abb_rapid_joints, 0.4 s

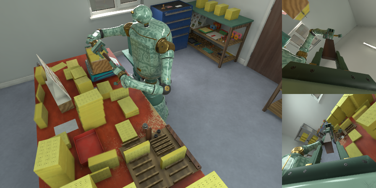R joints 75 54 -62 113 148 -52 2, 431 -62 473, 0 97 -24, 78 -16 -61, 46. L joints 36 34 -31 106 156 -60 72, 431 55 443, -4 -96 27, 62 19 76, 39. Torso joints 388. Base. Camera 927 1086 1156, -43 -59 -68, -79 62 -4
T_ROB_R: MoveAbsJ [75.3,53.7,-62.4,112.9,148.4,-52.1,1.8], vmax, fine, tool0;
T_ROB_R: g_MoveTo 45.7;
T_ROB_L: MoveAbsJ [36.0,34.3,-30.7,106.4,155.6,-60.4,71.8], vmax, fine, tool0;
T_ROB_L: g_MoveTo 39.2;
Set_torso [388.2];
Set_base [0.0,0.0,0.0];

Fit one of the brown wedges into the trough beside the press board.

T_ROB_R: MoveAbsJ [75.4,53.7,-62.4,112.9,148.3,-52.1,1.7], vmax, fine, tool0;
T_ROB_R: g_MoveTo 12.0;
T_ROB_L: MoveAbsJ [36.0,34.2,-30.7,106.4,155.6,-60.4,71.7], vmax, fine, tool0;
T_ROB_L: g_MoveTo 28.8;
Set_base [0.0,-0.1,0.0];
